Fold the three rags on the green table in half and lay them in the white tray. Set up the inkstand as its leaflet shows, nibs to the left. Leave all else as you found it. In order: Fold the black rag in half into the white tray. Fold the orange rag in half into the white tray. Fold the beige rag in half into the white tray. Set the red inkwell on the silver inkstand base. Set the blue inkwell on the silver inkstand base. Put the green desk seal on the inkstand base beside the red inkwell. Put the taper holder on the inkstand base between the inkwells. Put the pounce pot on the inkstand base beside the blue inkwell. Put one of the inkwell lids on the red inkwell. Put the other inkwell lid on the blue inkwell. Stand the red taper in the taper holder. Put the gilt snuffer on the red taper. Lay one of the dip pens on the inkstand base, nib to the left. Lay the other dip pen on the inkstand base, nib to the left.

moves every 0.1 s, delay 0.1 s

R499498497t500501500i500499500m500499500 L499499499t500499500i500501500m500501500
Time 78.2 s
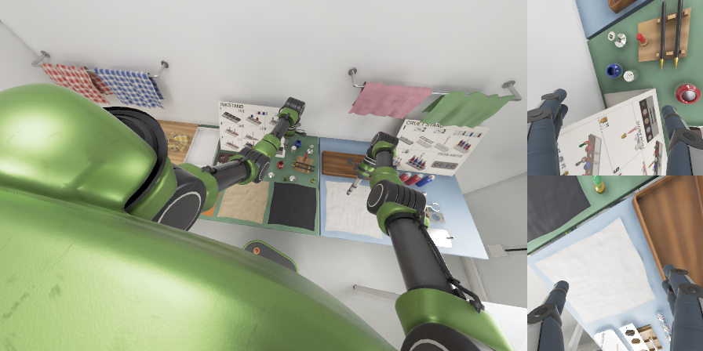C563 R611698344500600500550500586126t500425646i512574647m488574647e584612285 L537692410524588541455548424126t500575645i512426647m488426647e487629325 E530563

R497498498500502500500t500509500i500491500m500491500 L498499496500498499500t500491500i500509500m500509500
R494498500501505500500t500512500i500488500m500488500 L496500493499495498500t500488500i500512500m500512500
R490499504502510500500t500511499i500489499m500489499 L493501487497490495500t500489500i500511500m500511500
R486499506503514499500t500510499i500490499m500490499 L490502482496486493500t500489500i500511500m500511500
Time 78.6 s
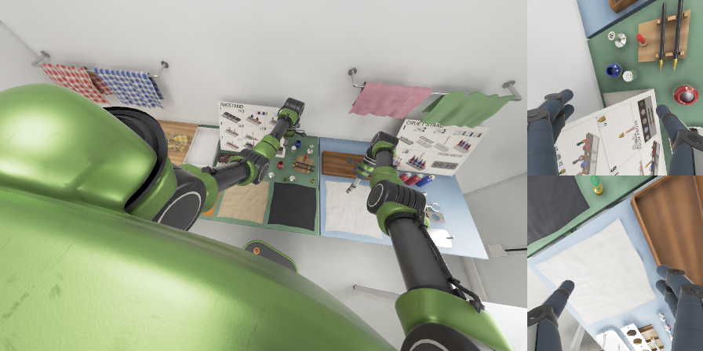C563 R610698344500600500553500585111t500435646i512563647m488563647e584612285 L536692408524588541459548423111t500565646i512436647m488436647e487630324 E530563

R484499508503517499500t500511500i500489500m500489500 L488502478495483492500t500489500i500511500m500511500
R483499509503518499500t500512500i500488500m500488500 L487503477495482491500t500489500i500511500m500511500
R483500510503519500500t500512500i500488500m500488500 L487502477495482491500t500489500i500511500m500511500
R483500510504519500500t500512500i500488500m500488500 L487503477495481491500t500489500i500511500m500511500
